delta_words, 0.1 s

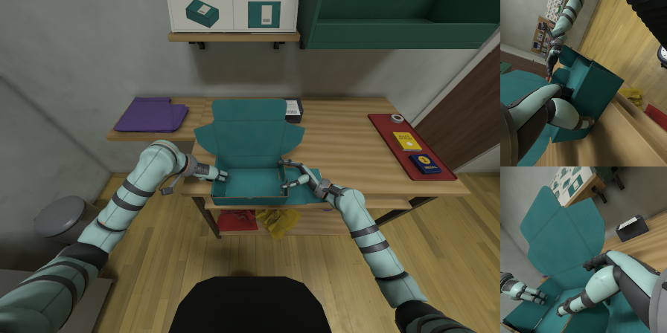R 106 456 310, -99 13 -1, -2 -9 100, 78, tips 17 -5 105, 18 85 106, 6 86 106. L -127 493 313, -1 95 31, -100 0 -1, 30, tips 13 -33 105, 18 -76 105, 3 -75 105. Base. Head 0 43. Camera 1313, 0 80 60, 100 0 0

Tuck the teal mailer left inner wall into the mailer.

R left 1 down 3 tipaway 0 open 2t496498499i500500500m497500500 L left 1 away 1 tipaway 0 close 5t500496500i500503500m501500500 B500500500
